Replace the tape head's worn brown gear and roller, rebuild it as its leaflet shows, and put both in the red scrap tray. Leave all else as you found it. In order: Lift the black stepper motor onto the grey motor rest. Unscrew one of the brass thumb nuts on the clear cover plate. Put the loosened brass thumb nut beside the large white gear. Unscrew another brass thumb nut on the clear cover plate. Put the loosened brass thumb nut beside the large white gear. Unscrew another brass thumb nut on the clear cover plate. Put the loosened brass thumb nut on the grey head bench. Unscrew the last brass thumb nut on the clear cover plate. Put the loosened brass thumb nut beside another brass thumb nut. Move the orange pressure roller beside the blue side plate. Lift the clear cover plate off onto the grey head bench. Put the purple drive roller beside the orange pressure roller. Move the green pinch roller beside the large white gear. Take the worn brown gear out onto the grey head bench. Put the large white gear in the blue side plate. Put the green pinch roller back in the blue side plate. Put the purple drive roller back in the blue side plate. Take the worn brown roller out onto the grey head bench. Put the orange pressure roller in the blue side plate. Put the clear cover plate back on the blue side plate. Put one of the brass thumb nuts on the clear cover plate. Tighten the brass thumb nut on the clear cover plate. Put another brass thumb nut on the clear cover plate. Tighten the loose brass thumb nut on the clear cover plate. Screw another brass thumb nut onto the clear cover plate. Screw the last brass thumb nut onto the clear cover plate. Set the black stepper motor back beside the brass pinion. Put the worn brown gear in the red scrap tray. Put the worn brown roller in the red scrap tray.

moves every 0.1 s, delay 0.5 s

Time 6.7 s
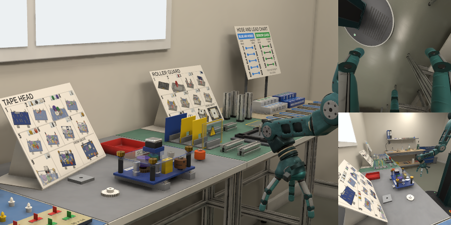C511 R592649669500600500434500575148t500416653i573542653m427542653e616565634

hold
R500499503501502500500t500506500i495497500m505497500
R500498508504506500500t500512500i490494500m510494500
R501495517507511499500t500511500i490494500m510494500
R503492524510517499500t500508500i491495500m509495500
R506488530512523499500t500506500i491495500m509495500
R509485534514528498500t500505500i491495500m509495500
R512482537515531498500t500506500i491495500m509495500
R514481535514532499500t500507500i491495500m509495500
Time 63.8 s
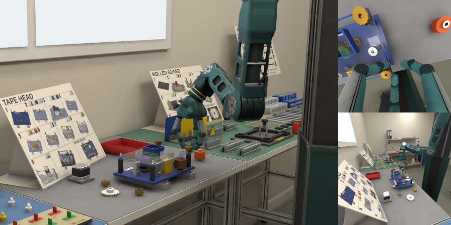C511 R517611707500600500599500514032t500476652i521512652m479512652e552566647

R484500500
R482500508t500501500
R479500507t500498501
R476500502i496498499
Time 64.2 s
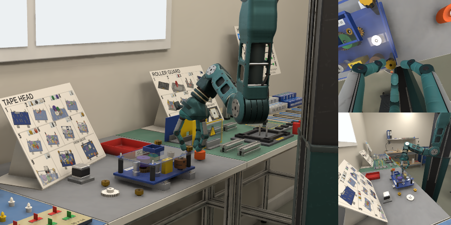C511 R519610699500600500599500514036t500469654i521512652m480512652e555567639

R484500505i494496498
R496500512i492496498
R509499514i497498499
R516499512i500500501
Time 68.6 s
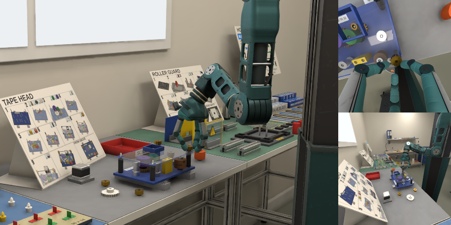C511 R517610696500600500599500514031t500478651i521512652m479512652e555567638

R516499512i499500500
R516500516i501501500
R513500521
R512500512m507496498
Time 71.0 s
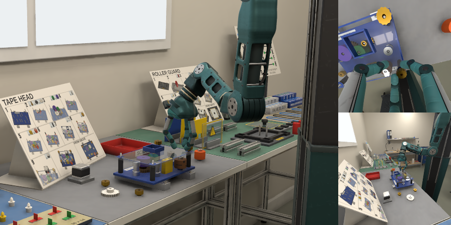C511 R509610701500600500599500514032t500476652i520512652m478512652e552566645

R503500479m500500501
R506500478
R511501479t500504499m499501500
R503501485t500507498
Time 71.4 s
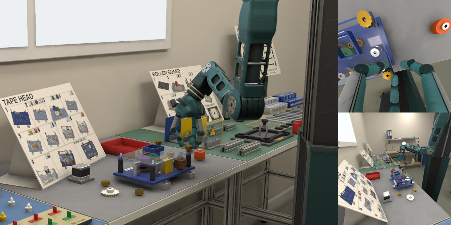C511 R516610708500600500599500514033t500476652i521512652m478513653e552566648

R491500493t500508498
R484500501t500503499
R482500507t500499500
R479500505
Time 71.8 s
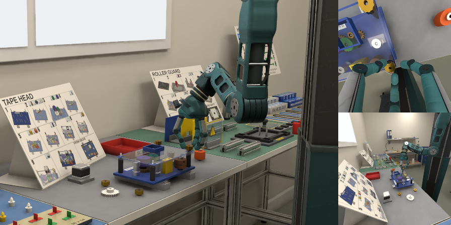C511 R518609701500600500599500514035t500470654i521512652m480512653e554567641

R477500501
R485501503i494497498
R498500509i494496498
R512500509i497498499
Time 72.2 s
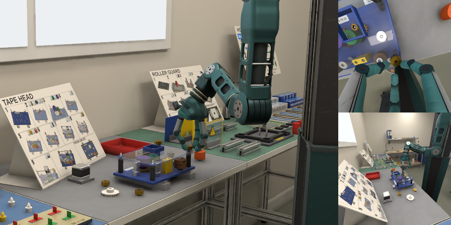C511 R517609697500600500599500514031t500478652i522513652m479512652e555567638

R521501504i500500501
R517501501
hold
hold
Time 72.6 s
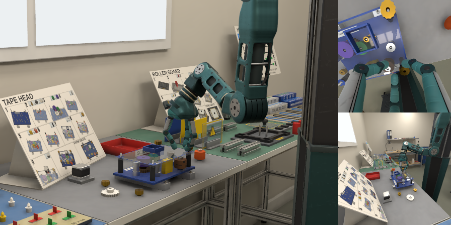C511 R509610699501600500599499514033t500476652i522513653m479512652e553567642

hold
hold
Rt500502500i497498499m502499500
Rt500508500i492495499m507496500
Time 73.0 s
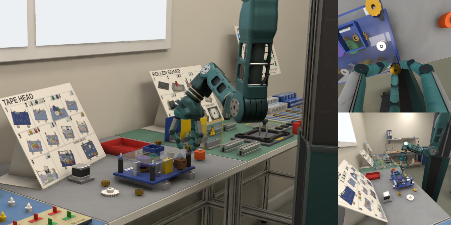C511 R515610701500600500599500514032t500476652i521512653m479512652e553567643

Rt500505500i497498499m503498500
Rt500504499i494496498m506497498
Rt500507496i490494494m510494494
Rt500509495i486492493m513492493
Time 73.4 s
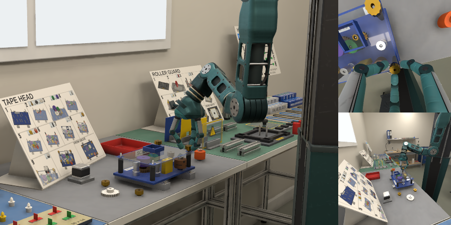C511 R514610701500600500599500514032t500476652i521512653m479512652e553567643

hold
R500499500t500509496
R500497500m513492493
R500496500
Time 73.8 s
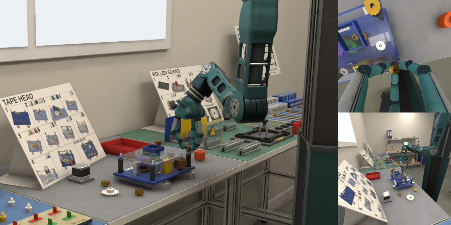C511 R515610701500600500599500514022t500481652i516509652m482510652e553567643

R500496500
hold
hold
hold
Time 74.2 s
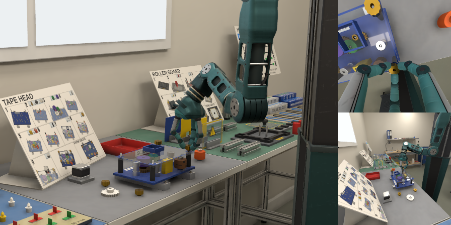C511 R515610701500600500599500514019t500482651i515508651m483510652e553567643

R500491500
R500480501
R497471505
R493470511
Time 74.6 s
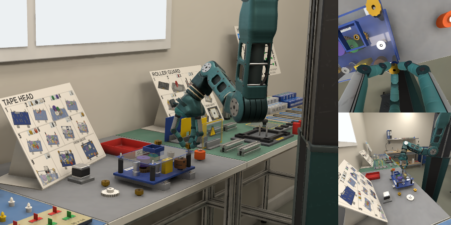C511 R515608701500600500599500514019t500482651i515508651m483510651e553567643

R486481522500502500500
R481498533500503500500
R476512540499504500500
R474519542500504500500t500510495i486492492m514491492
